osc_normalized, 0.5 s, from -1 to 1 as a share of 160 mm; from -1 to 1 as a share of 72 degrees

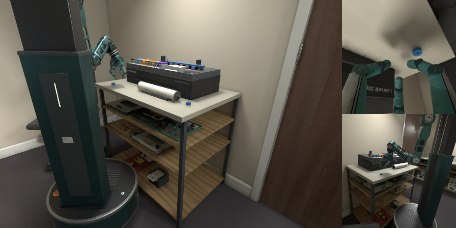R 426 -103 859, 45 2 -89, 47 84 26, 42, tips 0 -29 153, 25 15 152, -25 15 152. Base. Camera -897 -460 1107, 92 -1 -38, -1 -100 2

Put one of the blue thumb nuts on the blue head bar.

[0.035, 0.143, -0.039, -0.067, 0.135, 0.241, 0.43, 0.000, 0.000, 0.000, 0.000, 0.000, 0.000, 0.000, 0.000, 0.000, 0.000, 0.000, 0.000]
